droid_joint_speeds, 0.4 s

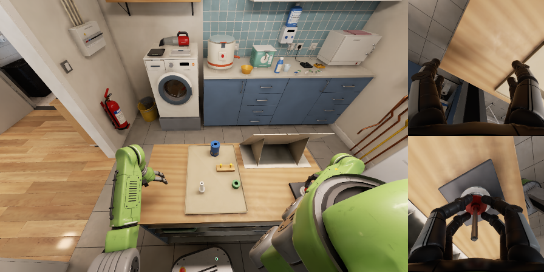R joints 68 -3 62 38 140 118 -70, 254 -631 914, 1 -1 -100, -78 63 -1, 14, tips 21 -13 145, 18 17 147, -18 17 147, -18 -18 147. L joints -7 -29 82 55 127 139 -118, 455 150 979, 0 0 -100, 31 -95 0, 126, tips 18 74 147, 18 -74 147, -18 -74 147, -18 74 147. Torso joints 803. Base. Camera 109 -23 1649, 66 -18 -73, -26 -97 0

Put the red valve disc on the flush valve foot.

[0.00, 0.00, -0.03, 0.00, 0.02, -0.04, 0.02, 1.00, 0.000, -0.008, 0.005, 0.000, 0.008, 0.005, 0.000, 0.009, 0.007, 0.000, -0.006, 0.006, 0.00, 0.00, 0.00, 0.00, 0.00, 0.00, 0.00, 0.00, 0.000, 0.000, 0.000, 0.000, 0.000, 0.000, 0.000, 0.000, 0.000, 0.000, 0.000, 0.000, 0.000, 0.000, 0.000, 0.000]
